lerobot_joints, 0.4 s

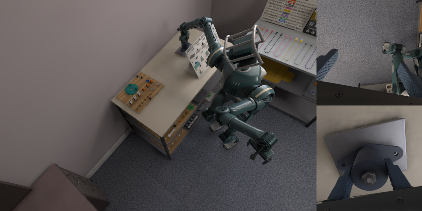R joints 45 117 -106 64 -38 54 -7, 12 -762 86, -1 0 -100, -92 -38 1, 56. L joints 103 -7 62 101 70 115 78, 314 475 379, 0 0 -100, 0 -100 0, 110. Torso joints 376. Base. Camera 800 590 1548, -13 -51 -85, -87 47 -15
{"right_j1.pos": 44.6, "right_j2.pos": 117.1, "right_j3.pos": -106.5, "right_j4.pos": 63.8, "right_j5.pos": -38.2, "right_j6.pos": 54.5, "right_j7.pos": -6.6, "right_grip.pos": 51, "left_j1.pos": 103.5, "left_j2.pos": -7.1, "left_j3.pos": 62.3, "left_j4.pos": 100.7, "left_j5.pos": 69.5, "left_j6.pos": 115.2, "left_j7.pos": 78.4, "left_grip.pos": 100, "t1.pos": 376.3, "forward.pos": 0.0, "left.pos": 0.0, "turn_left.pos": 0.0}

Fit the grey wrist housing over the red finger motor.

{"right_j1.pos": 45.1, "right_j2.pos": 116.5, "right_j3.pos": -107.3, "right_j4.pos": 63.5, "right_j5.pos": -37.9, "right_j6.pos": 54.0, "right_j7.pos": -6.8, "right_grip.pos": 42, "left_j1.pos": 103.5, "left_j2.pos": -7.1, "left_j3.pos": 62.3, "left_j4.pos": 100.7, "left_j5.pos": 69.6, "left_j6.pos": 115.2, "left_j7.pos": 78.4, "left_grip.pos": 100, "t1.pos": 376.3, "forward.pos": 0.0, "left.pos": 0.0, "turn_left.pos": 0.0}
